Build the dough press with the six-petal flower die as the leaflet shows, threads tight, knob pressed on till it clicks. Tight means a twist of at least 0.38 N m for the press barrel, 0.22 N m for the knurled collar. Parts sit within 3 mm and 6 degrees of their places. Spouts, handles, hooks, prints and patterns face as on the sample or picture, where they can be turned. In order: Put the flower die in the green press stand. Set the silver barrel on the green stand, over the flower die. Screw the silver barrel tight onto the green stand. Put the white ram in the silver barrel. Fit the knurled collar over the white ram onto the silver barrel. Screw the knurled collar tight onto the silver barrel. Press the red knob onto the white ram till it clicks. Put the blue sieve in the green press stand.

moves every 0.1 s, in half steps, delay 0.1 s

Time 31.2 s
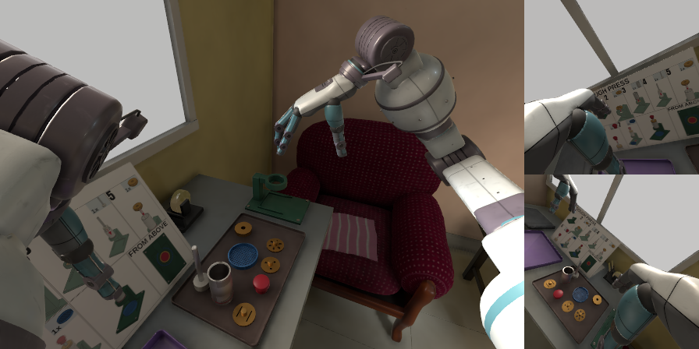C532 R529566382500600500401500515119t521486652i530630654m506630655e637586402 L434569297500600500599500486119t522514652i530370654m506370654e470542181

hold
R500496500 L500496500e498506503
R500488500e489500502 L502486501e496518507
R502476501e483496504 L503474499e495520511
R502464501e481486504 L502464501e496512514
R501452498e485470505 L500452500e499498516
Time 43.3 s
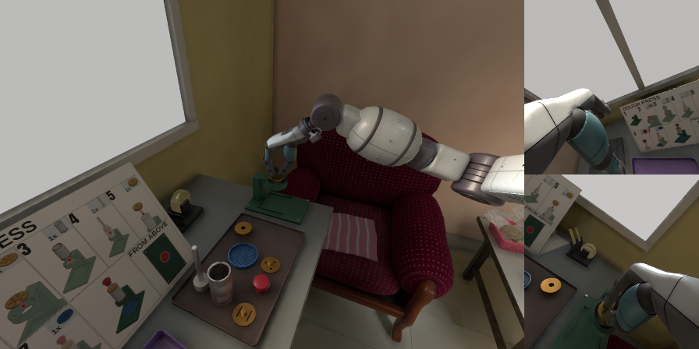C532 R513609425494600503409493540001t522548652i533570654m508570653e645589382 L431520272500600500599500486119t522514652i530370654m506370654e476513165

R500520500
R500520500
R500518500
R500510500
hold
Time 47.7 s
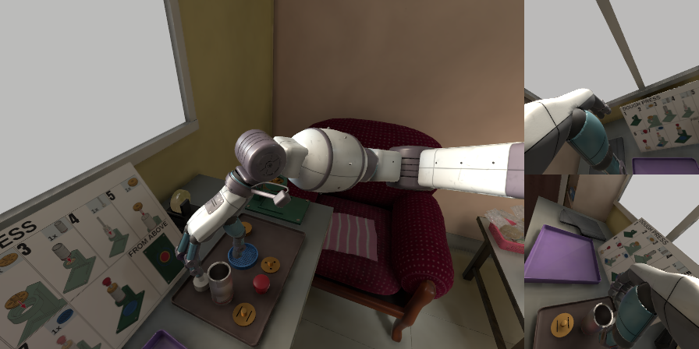C532 R475613338500600501409501459069t521514653i534603655m509603655e600585390 L431520272500600500599500486119t522514652i530370654m506370654e476513165

hold
R500502500500500500500
hold
hold
hold
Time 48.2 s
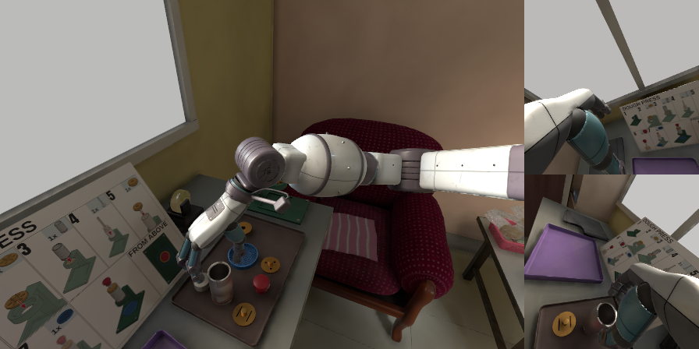C532 R475616338500600500410500457069t521514653i534603655m509603655e601586390 L431520272500600500599500486119t522514652i530370654m506370654e476513165

R501508498
R502518497
R502530497
R500532500
R500532500
R500524500
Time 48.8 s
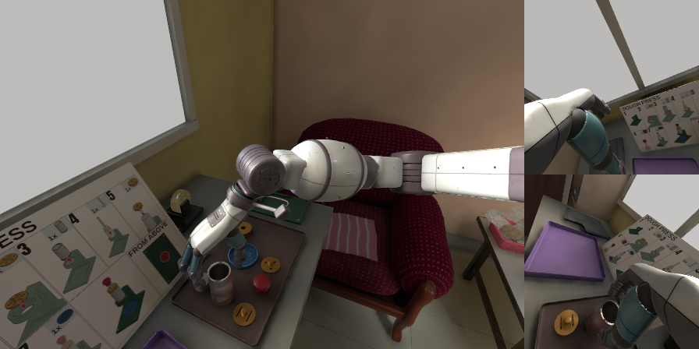C532 R475620337500600500410500457069t521514653i534603655m509603655e602588389 L431520272500600500599500486119t522514652i530370654m506370654e476513165

R500514500
hold
hold
Rt500503500i500499500m500498500
Rt500507500i500495500m500495500
Rt500510500i500492500m500491500
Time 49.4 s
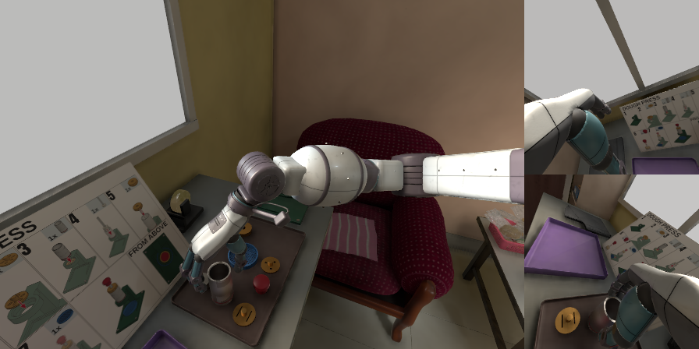C532 R475624337500600500410500457067t521515653i534602655m509602655e603589388 L431520272500600500599500486119t522514652i530370654m506370654e476513165

Rt500511500i500490500m500489500
Rt500510500i500489500m500489500
Rt500510500i500489500m500489500
Rt500499500i500499500m500499500
Rt501508498i499497499m499497498
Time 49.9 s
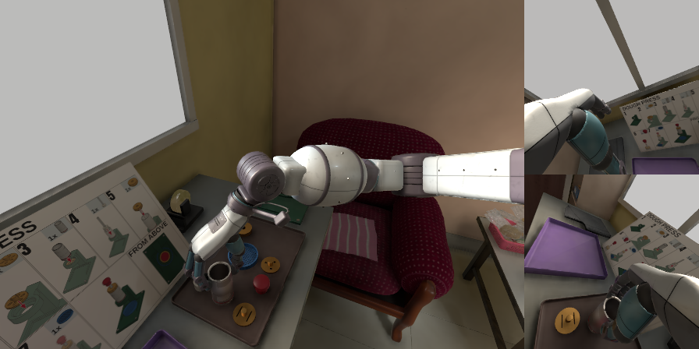C532 R475623337500600500410500457045t521524654i534590655m510590656e603589388 L431520272500600500599500486119t522514652i530370654m506370654e476513165

R500502500t502518496i499494498m499493497
Rt502524494i499490497m499489496
Ri499489498
Rt502524495i499487498m500487497
hold
hold
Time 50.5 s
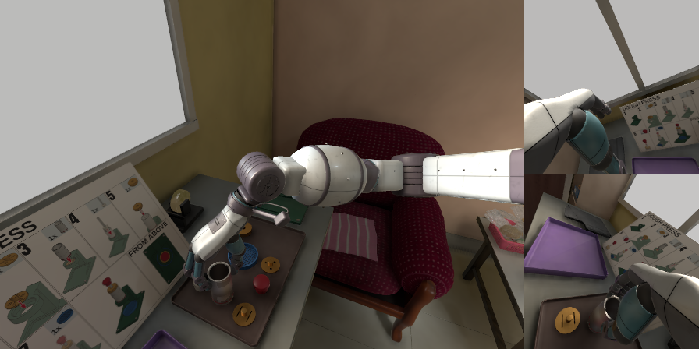C532 R475624337500600500410500457044t522526653i534590655m509590654e603589388 L431520272500600500599500486119t522514652i530370654m506370654e476513165

hold
hold
R500488500500492500500
R500472500500486500500
R502452511500476500500
R509444523500468500500
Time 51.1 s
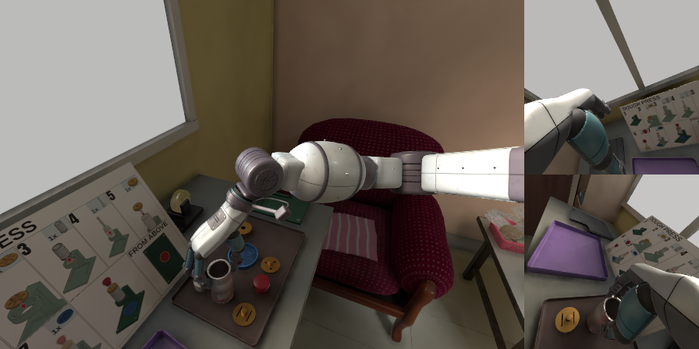C532 R475620337500600500412500452044t521526653i534590655m509590655e602588389 L431520272500600500599500486119t522514652i530370654m506370654e476513165

R519448545500462500500
R526460559500460500500
R531470574498460499500
R533474575498460499500
R532472577499460497500
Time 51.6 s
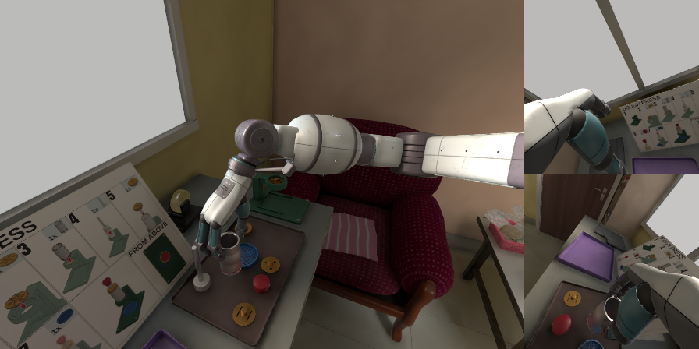C532 R481610350499600500433499426044t521526653i534590655m509590655e603577395 L431520272500600500599500486119t522514652i530370654m506370654e476513165

R531472574501460498500
R531470574501460498500
R533474575501458498500
R532472577501458498500
R533472575501460498500
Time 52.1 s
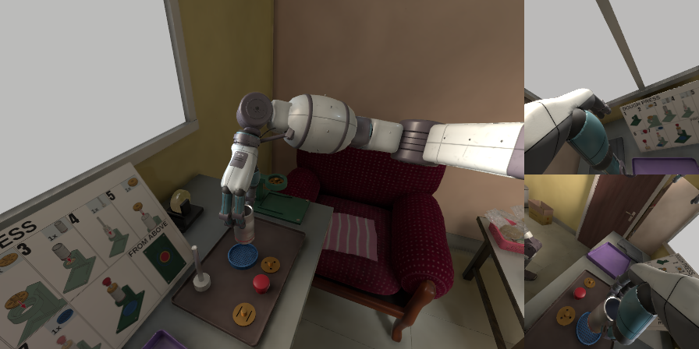C532 R488603369499600500463499407044t521526653i534590655m509590655e604570398 L431520272500600500599500486119t522514652i530370654m506370654e476513165

R533472575501460498500
R533474575501460498500
R531474574502460497500e477474507
R531472574502460497500e480454513
R531472574501460498500e485440516
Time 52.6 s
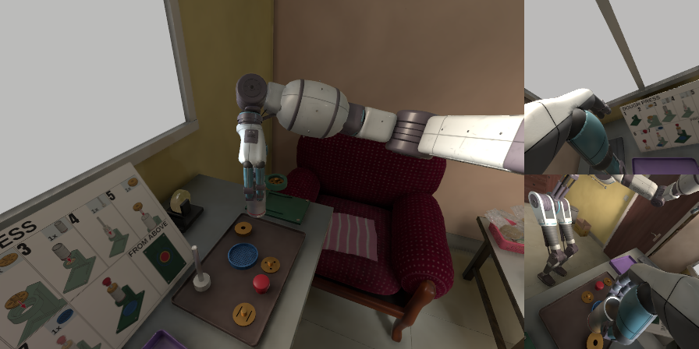C532 R496597388499600500496499400044t521526653i534590655m509590655e600564400 L431520272500600500599500486119t522514652i530370654m506370654e476513165

R533472575501460498500e488438516
R533472575501460498500e485444512
R532472573502462497500e485450509
R526478557501470498500e487456509
R518486540503478499500e493460507
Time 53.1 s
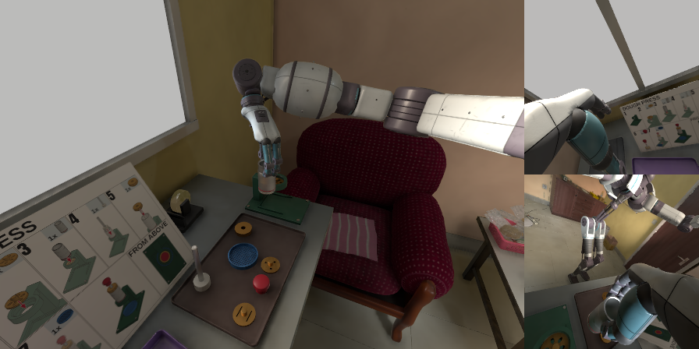C532 R504590406500600499530499405044t521526653i534590655m509590655e597550403 L431520272500600500599500486119t522514652i530370654m506370654e476513165

R512490529503484499500e496458507
R512488526503484499500e496454507
R512488526501486498500e498450506
R512490526500486500500e498452506
R510490525500488500500e498460503
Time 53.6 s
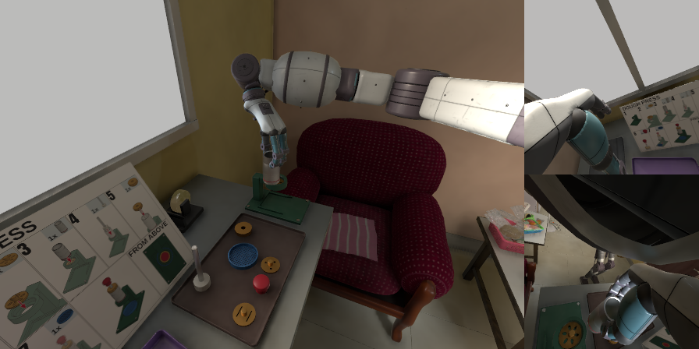C532 R507588414500600499544499410044t521526653i534590655m509590655e596537405 L431520272500600500599500486119t522514652i530370654m506370654e476513165

R509492523500486500500e496462502
R509492523500488500500e496460502
R511494524500488500500e496460502
R511490524502488501500t501524494i498488497m500488496e496462502
R511498524503482499500e494466498
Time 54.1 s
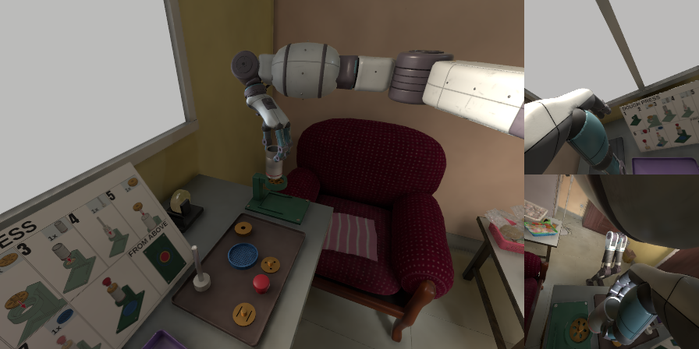C532 R509586420500600499553499415044t521526653i534590655m509590655e595530406 L431520272500600500599500486119t522514652i530370654m506370654e476514165

R511508524501476498500e488468497
R510516525500472500500e485466498
R509528520500474500500e487482499
R504532512502476501500e491494499
R502526504501484498500e491504499
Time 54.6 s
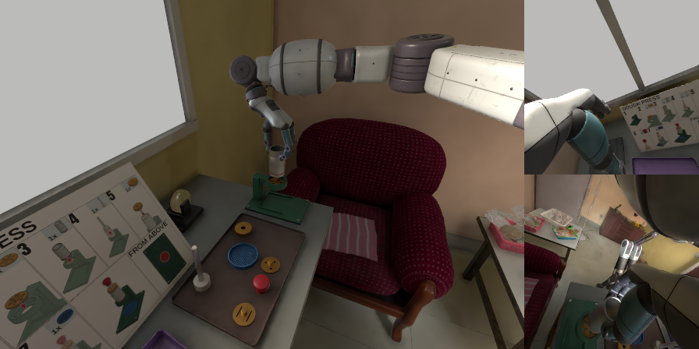C532 R512590425500600499569500428044t521525653i534589655m510590655e592522405 L431520272500600500599500486119t522514652i530370654m506370654e476513165

R502510501501492498500
hold
R500498500
hold
hold
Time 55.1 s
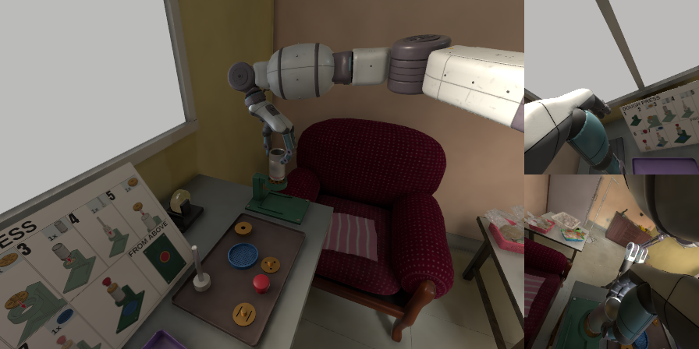C532 R512592426500600500573499432044t521525653i534589655m510590655e591523405 L431520272500600500599500486119t522514652i530370654m506370654e476513165

hold
R497508501
R495516504
R497522505
R498520503
R500512500
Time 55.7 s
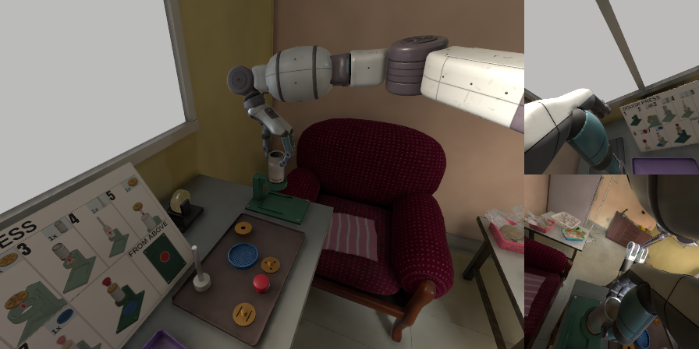C532 R511595426501600500573499432044t521525653i534589655m510590655e590523405 L431520272500600500599500486119t522514652i530370654m506370654e476513165

hold
hold
hold
R500502500500518500500
R500502500500540500500
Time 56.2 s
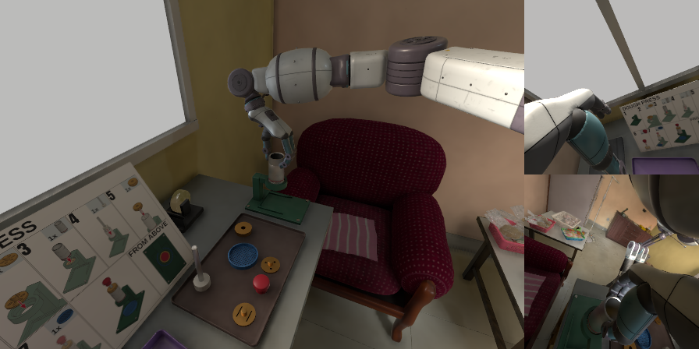C532 R512597426501600500573499432044t521526653i534590655m510590654e590524405 L431520272500600500599500486119t522514652i530370654m506370654e476513165

R499502502500570500500
R499502502500594500500
R499502502499608502500e578506507
R501502503499612502500
R499502502499612502500
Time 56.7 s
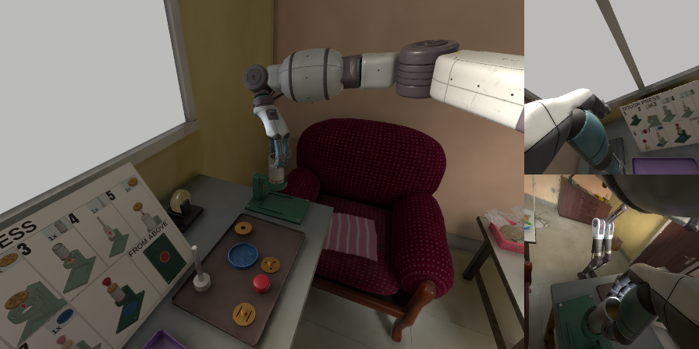C532 R512597426501600501520500402043t521526653i534590655m510590654e599525406 L431520272500600500599500486119t522514652i530370654m506370654e476513165

R499502502499612502500
R499502502501612503500
R501502503501610503500e627516486 Le500498500
R501500503500604504500
R501502503500598504500
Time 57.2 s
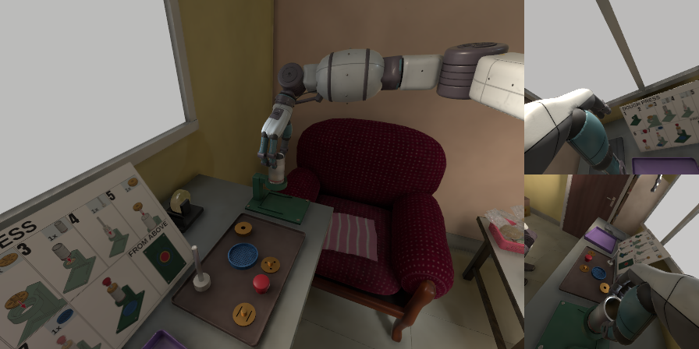C532 R512597426502600501432502427044t521526653i534590654m510590654e627527405 L431520272500600500599500486119t522514652i530370654m506370654e476513165

R499500502501590503500
R499500502501582503500e562504485
R498500503501574503500
R500500504501570503500
R501500503502568501500
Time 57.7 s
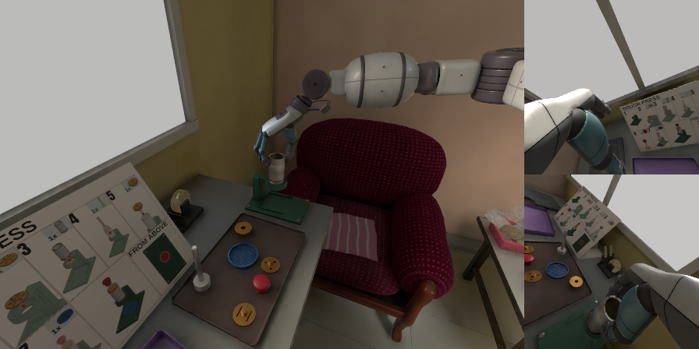C532 R512597426501600500400501494044t522525653i534589654m510590654e645529401 L431520272500600500599500486119t522514652i530370654m506370654e476513165

R500500504502568501500
R498500503502570501500e508504498
R501500503502574501500
R500500504500576500500e480510506
R500502504500582500500
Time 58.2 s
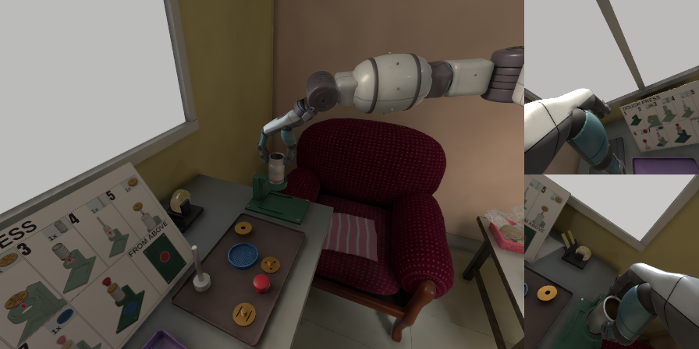C532 R512597426500600499414500551044t522525653i534589654m510590654e648528400 L431520272500600500599500486119t522514652i530370654m506370654e477513165

R499500502501590498500
R499500502501600498500
R499502502501606498500
R499502502501610498500
R499502502500610496500
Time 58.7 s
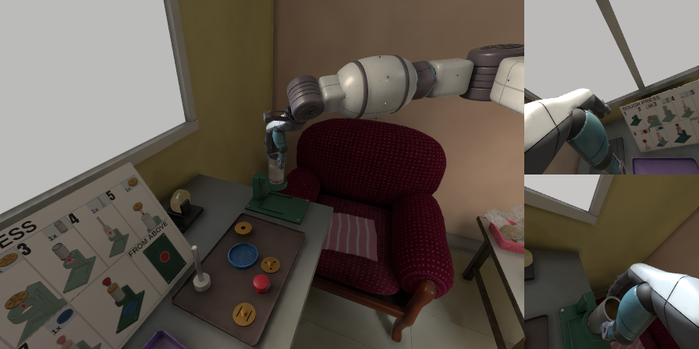C532 R512597426499600499477501597044t521525653i534589654m510589654e634527404 L431520272500600500599500486119t522514652i530370654m506370654e476513165

R499502502500610496500
R499502502499610494500t504525495e383494509
R500500500498602496500
R500500500498580496500
R500500500499554497500e446490499
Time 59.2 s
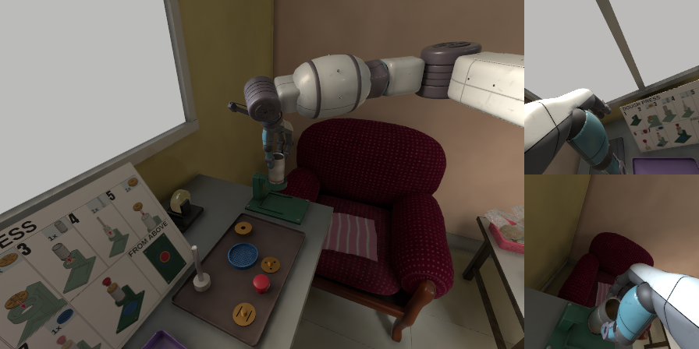C532 R512597426498600500564501577044t520524653i534588654m510589654e608526407 L431520272500600500599500486119t522514652i530370654m506370654e476513165

R500500500499526497500
R500500500499510497500
hold
hold
R500500500498496499500t504523495i498491498m499490497
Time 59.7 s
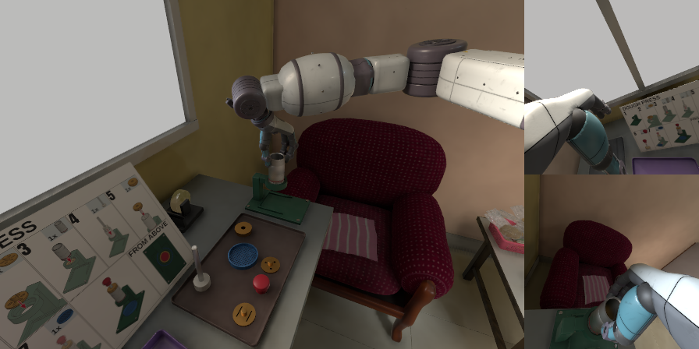C532 R512597426500600501581500558044t520525653i534588654m509589654e601525406 L431520272500600500599500486119t522514652i530370654m506370654e476513165

R500502500498494499500t502511499i499496500m500495499
R500502500498494499500t500499500i501500500m501500500
R500502500498494499500i501500500m501501500
R500502500498494499500i500501500
R500502500498492499500t500500499m500501500
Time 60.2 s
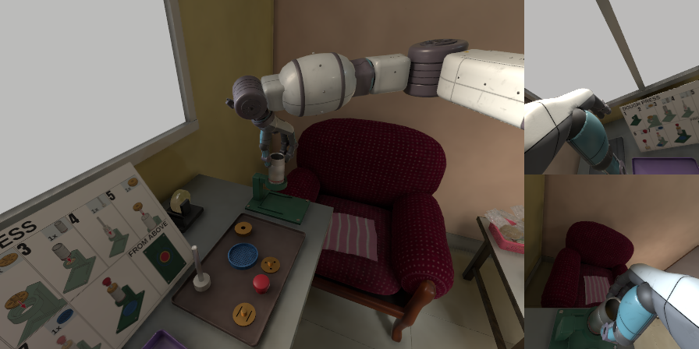C532 R512597426500600500579500561047t520522653i534589655m510590654e602525406 L431520272500600500599500486119t522514652i530370654m506370654e476513165

R500502500500478500500t500499500i500502500m500502500
R500502500500458500500t500495500i500506500m500506500
R500500500500428500500t501492501i500509500m499510500
R502498501500406500500t501494500m499507500
R503498499499392502500t501498500
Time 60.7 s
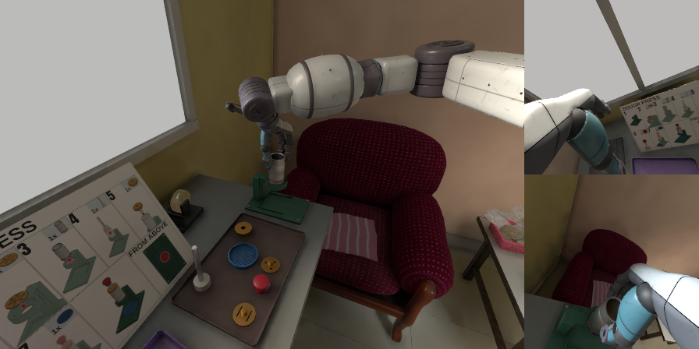C532 R511597427501600500551500586061t521516653i534597655m509599655e613526407 L431520272500600500599500486119t522514652i530370654m506370654e476513165

R503500499501388503500
R503500499501388503500
R502498501501388503500e616514481
R502498501499394502500
R502500501498402503500
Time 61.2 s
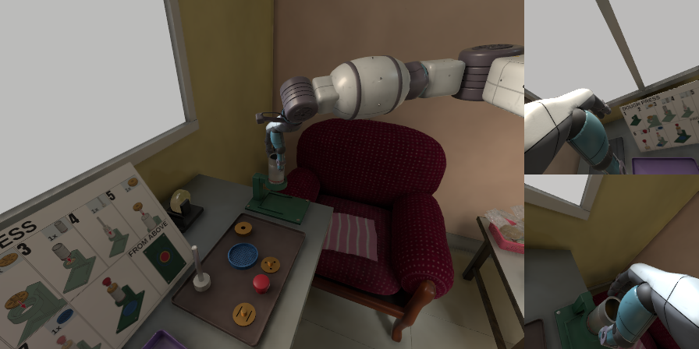C532 R512597426502600501459500591063t521516653i534599655m509600655e640529403 L431520272500600500599500486119t522514652i530370654m506370654e476513165

R502498501498412503500e561504482
R501500503498420503500
R499500502498424503500
R499500502498428503500
R499498502498430503500
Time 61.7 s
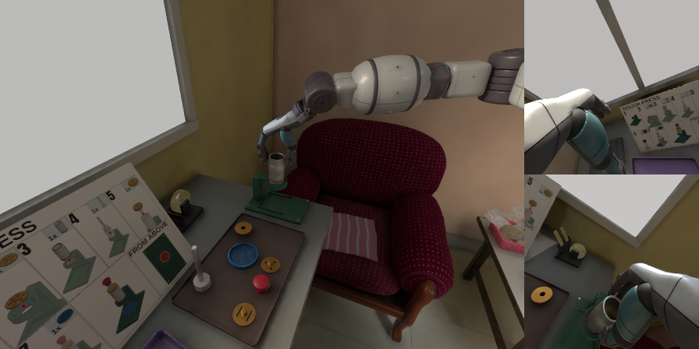C532 R512597426502600501412501547063t521516653i534599655m509600655e648529400 L431520272500600500599500486119t522514652i530370654m506370654e476513165

R499498502496432502500
R500498500497432501500
R498500499497430501500
R498500499497426501500
R497500501497422501500
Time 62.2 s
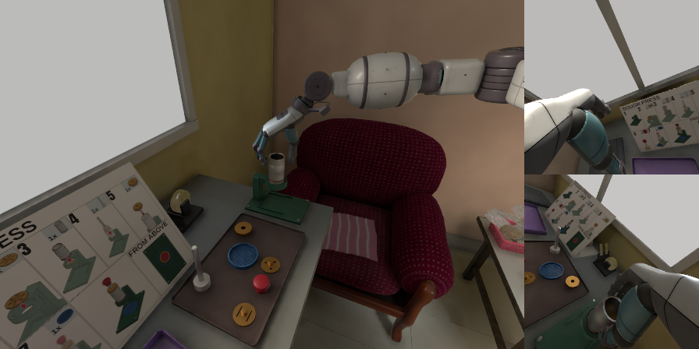C532 R512597426501600501401501489063t521516653i534599655m509600655e645528401 L431520272500600500599500486119t522514652i530370654m506370654e476513165

R497500501498414499500
R497500498498406499500
R497500498498398499500
R497498498498392499500
R497498498498388499500
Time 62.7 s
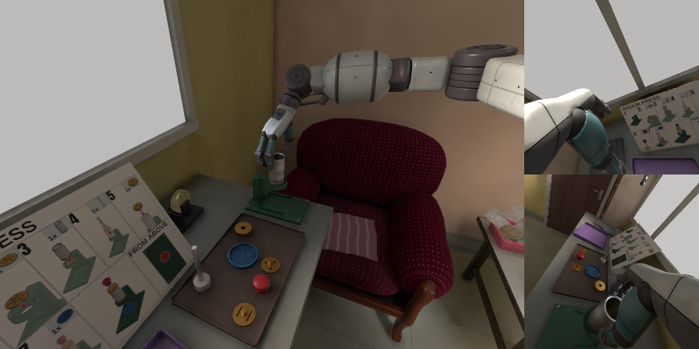C532 R512597426500600501436500423063t521516653i534599655m509600655e627527405 L431520272500600500599500486119t522514652i530370654m506370654e476513165

R497500498499388497500e374486505
R497500498501390498500
R497496498502394497500t500502500i500499500m500499500
R499500497500414496500t500506500i500495500m500495500
R498498499500436496500t500509500i500492500m500492500e448488493
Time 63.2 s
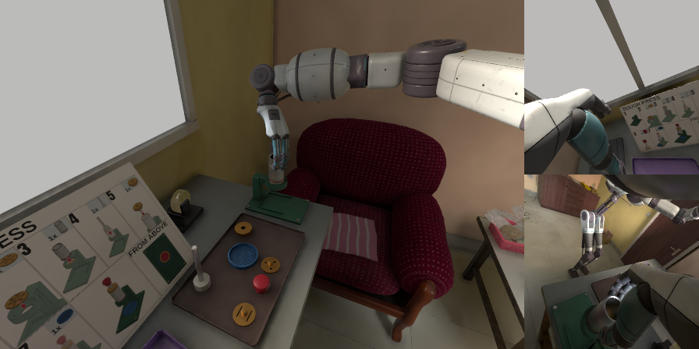C532 R512597426498600500525500403063t521516653i534599655m509600655e600525406 L431520272500600500599500486119t522514652i530370654m506370654e476513165

R500500500501466498500t500511500i500490500m500490500
R500498500501488498500t500511500i500489500m500489500
R502500501501502498500t500501500i500499500m500493500
R500500500501506498500t501505499i499497499m500499499
R499502502500520500500t502515497i499493498m500495497
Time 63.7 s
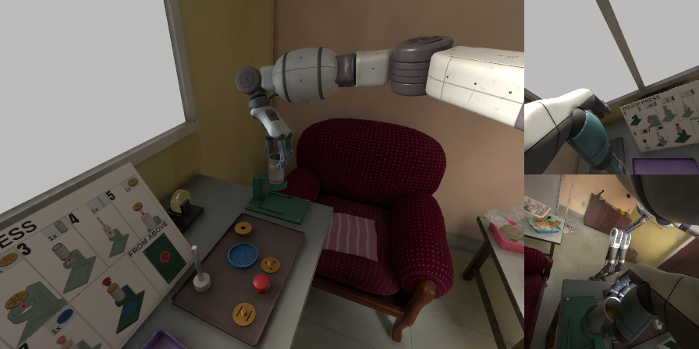C532 R512597426500600500551500414046t521524654i534591655m509590655e593524405 L431520272500600500599500486119t522514652i530370654m506370654e477513165

R499502502498538499500t503524494i499488497m500491496
R502500501498566499500t502522495
R502498501500592500500t503523495i498486498m500489497
R502498501499608502500
R503498499499612502500
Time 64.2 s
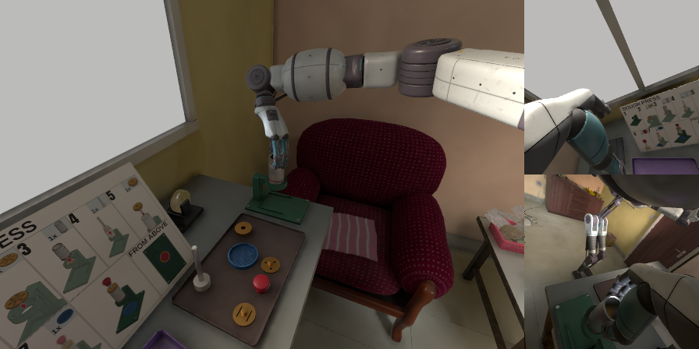C532 R511597426501600501512500401044t521526653i534591654m509590654e601525406 L431520273500600500599500486119t522514652i530370654m506370654e476513165

R502498501499612502500
R502498501499612502500e626516488
R502498501500608504500
R503498499500602504500e610520480 Le499506502
R502498501501592503500
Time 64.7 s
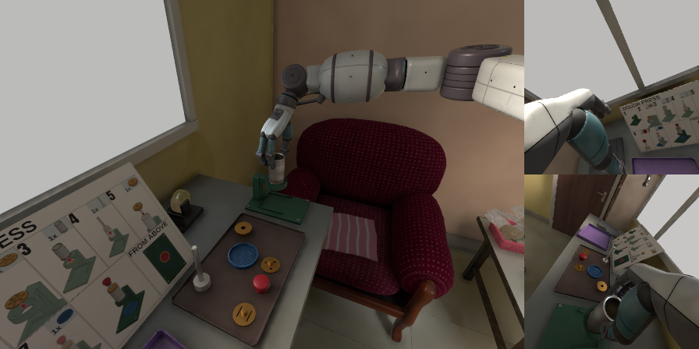C532 R511597426502600500426501433044t522525653i534590655m509589654e629528405 L431521272500600500599500486119t522514652i530370654m506370654e476514165

R500498500501582503500
R500498500501576503500
R500498500501574503500e546498487
R500498500502570501500
R500498500502568501500
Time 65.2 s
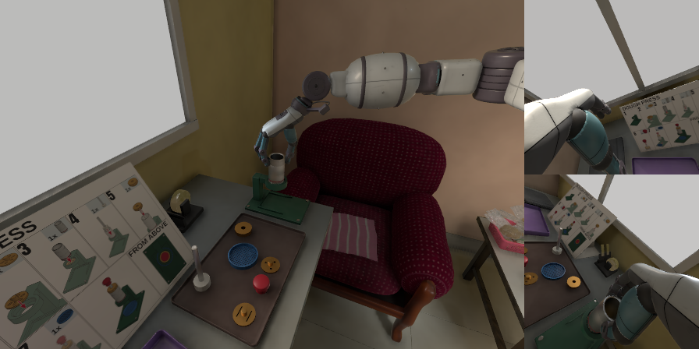C532 R512597426501600499400501505044t522525653i534590655m509589654e647528400 L431520272500600500599500486119t522514652i530370654m506370654e476513165

R498500499502568501500e509496496
R498500499500570500500
R499498502500572500500
R497498501500574500500
R497500501501582498500
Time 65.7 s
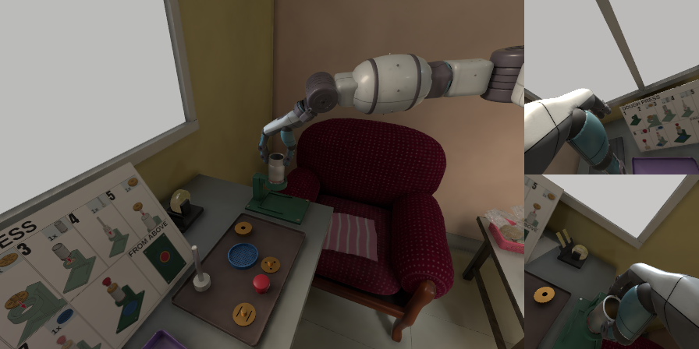C532 R512597426500600499421501561044t522525653i534590655m509589654e647527401 L431520272500600500599500486119t522514652i530370654m506370654e476514166

R497500501501592498500
R497500501501600498500
R497500501501608498500
R497500501500612496500
R497500501500612496500
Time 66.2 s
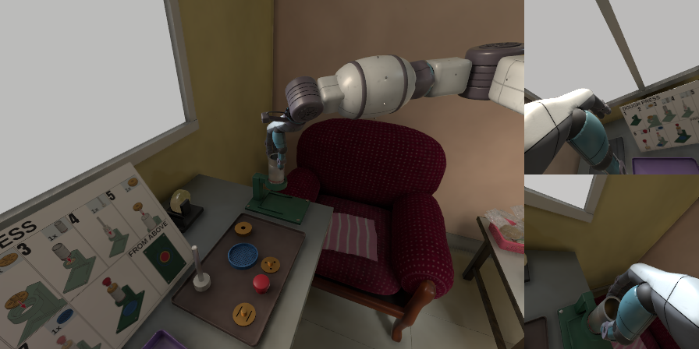C532 R512597426499600499482501598044t521524653i534589655m509588654e633527404 L431520272500600500599500486119t522514652i530370654m506370654e476514166

R497500501500596496500e391498511
R497500501500572496500
R497500501499542497500
R499500502499520497500
hold
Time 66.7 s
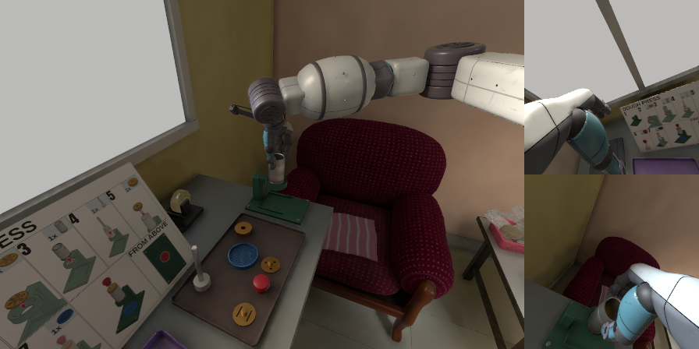C532 R512597426499600500551500586044t519524653i534589655m509589654e612527407 L431520272500600500599500486119t522514652i530370654m506370654e476513165

hold
hold
R497500501498496499500t504518497i499492498m500494498
Rt501505500i500498500m500498500
R499500502498494499500t500499500i500501500m500501500
